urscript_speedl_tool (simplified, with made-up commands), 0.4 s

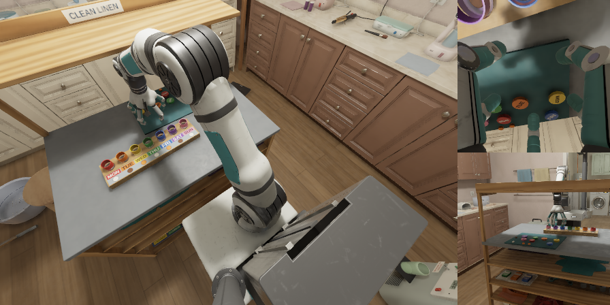R -360 576 569, -12 98 13, -84 -17 51, 101, tips 0 -63 147, 52 -17 147, 33 46 147, -33 45 147, -53 -17 147. Base. Camera 676, 0 85 52, 100 0 0

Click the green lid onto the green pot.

speedl(in_tool([-0.142, 0.011, 0.072, 0.04, -0.03, -0.60]), a=5)
rq_move(143)
set_thumb([0.000, 0.027, -0.001])
set_index([-0.032, 0.011, -0.001])
set_middle([-0.020, -0.027, -0.001])
set_ring([0.020, -0.028, -0.001])
set_little([0.032, 0.011, -0.001])
set_base([0.000, 0.000, 0.000])
